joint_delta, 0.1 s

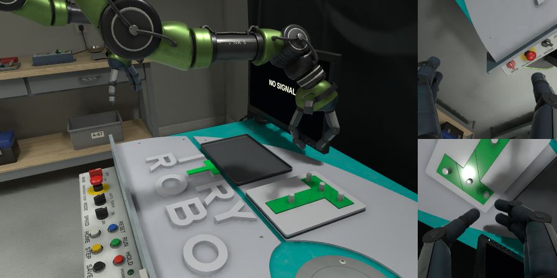R joints 49 21 64 -32 -59 -124, 408 -679 124, 0 0 -100, 9 100 0, 21, tips 0 -20 145, 12 19 147, -12 19 147. L joints -29 42 38 20 -115 32, 545 -78 178, 0 0 -100, -100 0 0, 126, tips 0 75 145, 12 -74 147, -12 -74 147. Torso joints 815. Camera -307 -676 459, 85 31 -42, 32 -95 -5

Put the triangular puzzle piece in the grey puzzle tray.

R500502496500501501501t500500500i500500499m500500499 L500502494499504499500 T475
